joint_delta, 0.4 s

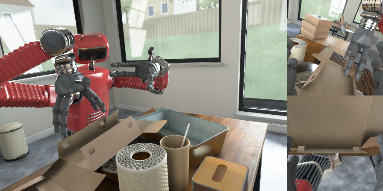R joints 27 105 20 105 -61 106 -51, 424 -469 158, 4 13 -99, -27 -95 -14, 126, tips 19 -75 147, 18 74 147, -18 74 147, -18 -74 147. L joints 102 -6 -59 74 -66 35 -111, 541 -329 266, -11 -99 -1, -96 11 27, 126, tips 18 74 147, 18 -74 147, -18 -74 147, -18 74 147. Torso joints 150. Camera 842 -935 360, -38 89 -24, 92 38 -8

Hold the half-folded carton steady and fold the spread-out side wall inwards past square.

done
